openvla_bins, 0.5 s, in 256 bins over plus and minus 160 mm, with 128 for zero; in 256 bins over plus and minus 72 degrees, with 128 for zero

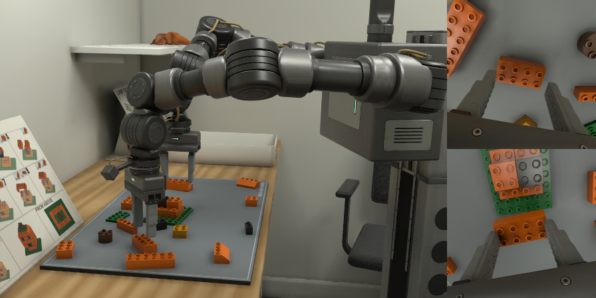R -119 73 1438, -1 98 20, -99 -5 16, 57. L -169 166 1175, -2 98 20, -51 -18 84, 62. Base. Camera 1242, 2 -98 -20

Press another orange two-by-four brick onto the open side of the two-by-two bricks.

122 132 113 128 133 129 108 128 129 125 128 127 128 143 128 128 128
